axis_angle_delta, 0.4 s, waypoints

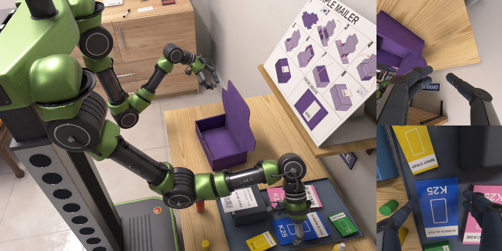R 626 -372 36, 0 1 -100, 1 100 1, 90, tips 0 -54 146, 12 53 147, -12 53 146. L 538 290 172, 55 -46 -70, 64 77 0, 26, tips 0 22 145, 12 -21 147, -12 -21 146. Base. Camera 290 -781 945, 7 73 -68, 98 -17 -8

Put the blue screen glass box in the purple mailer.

right position: 0.0 0.3 -1.8; rotation: -0.28 -0.59 0.76 0.1; gripper: 9.2; thumb: 0.0 -0.1 0.0; index: 0.0 0.1 0.0; middle: 0.0 0.1 0.0
left position: 0.0 0.0 0.0; thumb: 0.0 -0.1 0.0; index: 0.0 0.0 0.0; middle: 0.0 0.1 0.0
base: 0.0 0.0 0.0
